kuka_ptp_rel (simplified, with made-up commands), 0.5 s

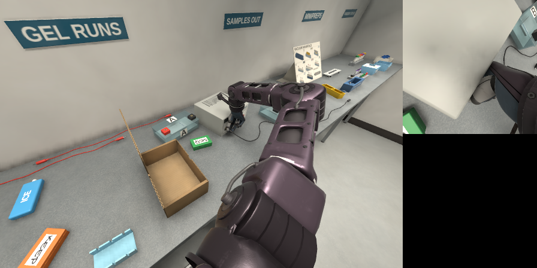R joints 23 100 -44 73 97 -73 80, 299 -600 43, 7 49 -87, -20 -85 -49, 17, tips 12 24 105, 20 53 106, 6 53 105, -9 36 47, -18 35 43. Torso joints 622. Base. Head -55 42. Camera 98 -73 501, 43 -61 -67, -82 -58 0

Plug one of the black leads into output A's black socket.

PTP_REL {A1 0.09, A2 3.38, A3 -4.90, A4 3.01, A5 3.52, A6 4.06, A7 -0.06}
GRIP(23.3)
SET_thumb({thumb_x 0.8, thumb_y 1.1, thumb_z 0.0})
SET_index({index_x -0.2, index_y -1.3, index_z 0.6})
SET_middle({middle_x -1.1, middle_y -1.0, middle_z 0.7})
SET_ring({ring_x 0.1, ring_y -2.2, ring_z 7.1})
SET_little({little_x -0.7, little_y -0.2, little_z 3.6})
